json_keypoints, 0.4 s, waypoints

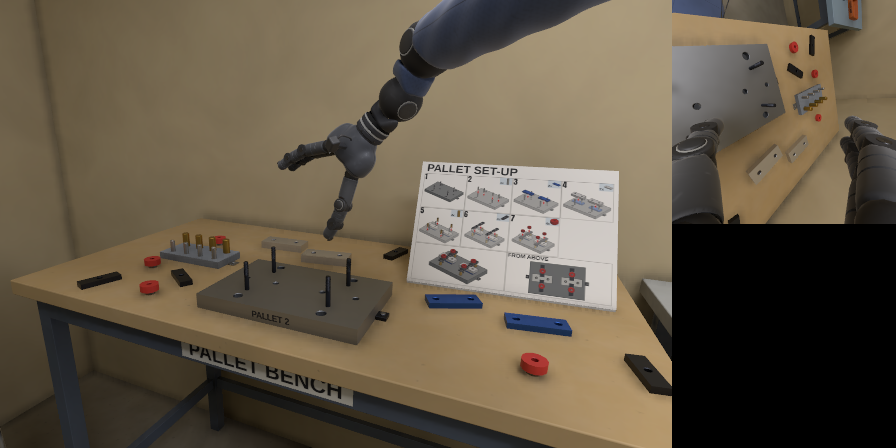R 635 -406 1074, 24 65 -72, 50 55 67, 152, tips 0 -92 177, 15 90 178, -15 90 178. Base. Camera -187 -543 1239, 96 10 -26, 10 -99 1
{"arm": {"points": [606.2, -484.1, 1160.5, 592.3, -453.2, 1016.7, 677.8, -358.1, 1132.1], "thumb": [0.0, -91.8, 176.7], "index": [15.2, 90.2, 178.2], "middle": [-15.2, 90.2, 178.2]}, "base": [0.0, 0.0, 0.000]}

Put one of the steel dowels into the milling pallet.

{"arm": {"points": [698.2, -351.4, 1146.1, 677.1, -315.6, 1004.3, 745.5, -213.2, 1124.7], "thumb": [0.0, -91.7, 176.7], "index": [15.2, 90.1, 178.2], "middle": [-15.2, 90.1, 178.2]}, "base": [0.1, 0.0, 0.000]}
